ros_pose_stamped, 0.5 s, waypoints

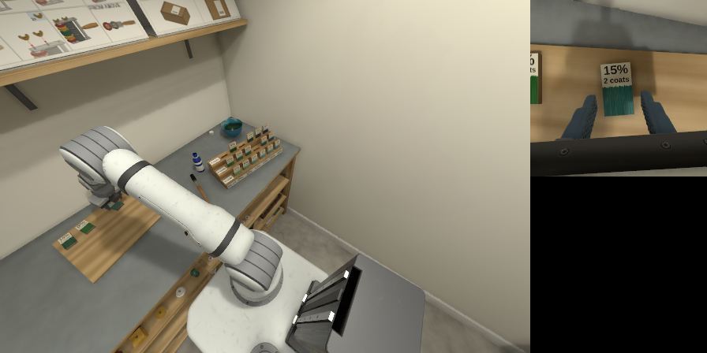R 777 127 885, 39 11 -91, 26 -96 0, 52. Base. Camera -32 87 1574, 37 -53 -76, -82 -57 0
pose: {position: {x: 0.7775, y: 0.1273, z: 0.8852}, orientation: {x: -0.969, y: -0.129, z: -0.207, w: 0.029}}
gripper: {position: 0.0520}
base: {forward: 0.0000, left: 0.0000, turn_left: 0.000}

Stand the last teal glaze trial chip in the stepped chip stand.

pose: {position: {x: 0.7770, y: 0.1282, z: 0.8646}, orientation: {x: -0.969, y: -0.129, z: -0.207, w: 0.029}}
base: {forward: 0.0003, left: -0.0001, turn_left: 0.000}
